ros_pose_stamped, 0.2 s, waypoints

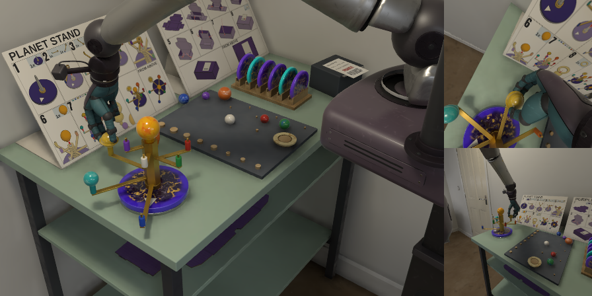R 600 320 111, -45 2 -89, 89 -4 -45, 29, tips 15 25 124, 23 69 125, 6 69 125, -10 43 56, -22 42 51. Base. Camera -308 833 764, 60 -57 -56, -69 -72 0
pose: {position: {x: 0.6003, y: 0.3205, z: 0.1108}, orientation: {x: -0.702, y: -0.674, z: 0.160, w: 0.169}}
gripper: {position: 0.0293}
thumb: {thumb_x: 0.0149, thumb_y: 0.0251, thumb_z: 0.1241}
index: {index_x: 0.0232, index_y: 0.0694, index_z: 0.1253}
middle: {middle_x: 0.0059, middle_y: 0.0694, middle_z: 0.1249}
ring: {ring_x: -0.0099, ring_y: 0.0425, ring_z: 0.0561}
little: {little_x: -0.0218, little_y: 0.0419, little_z: 0.0509}
base: {forward: 0.0000, left: 0.0000, turn_left: 0.000}

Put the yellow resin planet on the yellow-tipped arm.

pose: {position: {x: 0.6002, y: 0.3203, z: 0.1100}, orientation: {x: -0.703, y: -0.672, z: 0.160, w: 0.168}}
gripper: {position: 0.0310}
thumb: {thumb_x: 0.0149, thumb_y: 0.0231, thumb_z: 0.1241}
index: {index_x: 0.0232, index_y: 0.0714, index_z: 0.1253}
middle: {middle_x: 0.0059, middle_y: 0.0714, middle_z: 0.1249}
ring: {ring_x: -0.0100, ring_y: 0.0428, ring_z: 0.0560}
little: {little_x: -0.0212, little_y: 0.0411, little_z: 0.0513}
base: {forward: -0.0001, left: -0.0005, turn_left: 0.000}
